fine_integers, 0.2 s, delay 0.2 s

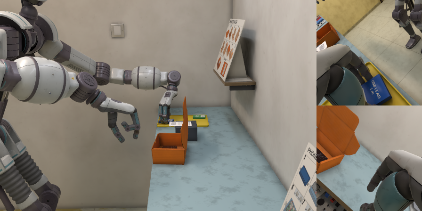R 527 -364 954, 17 1 -99, 97 16 17, 16, tips 22 33 153, 23 84 155, 9 54 93. L 706 425 784, 0 -1 -100, 36 93 0, 55, tips 21 -19 153, 30 -94 155, 6 -93 155. Base. Camera 604 -1655 1388, 3 97 -24, 100 -4 -3
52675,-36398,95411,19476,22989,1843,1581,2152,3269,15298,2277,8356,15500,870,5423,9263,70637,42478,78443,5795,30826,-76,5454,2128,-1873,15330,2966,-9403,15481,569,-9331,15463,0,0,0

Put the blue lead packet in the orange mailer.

52685,-36386,95388,19475,22989,1850,1587,2145,3249,15299,2268,8378,15499,868,5420,9270,70614,42474,79716,5801,30824,-69,3954,2143,-2519,15225,2968,-9088,15375,570,-9077,15360,-6,-5,1
